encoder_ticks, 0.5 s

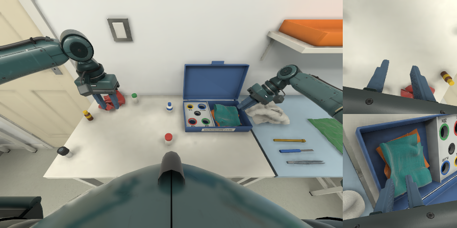R joints 66 56 -66 64 107 -85 3, 528 -359 78, 0 51 -86, 0 86 51, 22. L joints 97 55 -89 110 96 -94 55, 432 237 183, 0 0 -100, 0 100 0, 40. Torso joints 347. Base. Head 0 48. Camera 108 0 493, 67 0 -74, 0 -100 0
2803,2681,1297,2772,3267,1077,2087,22,3150,2672,1031,3296,3137,976,2672,40,347,0,0,2048,2048,2594

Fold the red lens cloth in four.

2800,2703,1299,2820,3253,1099,2112,22,3147,2672,1031,3290,3127,983,2664,40,347,0,0,2048,2047,2593
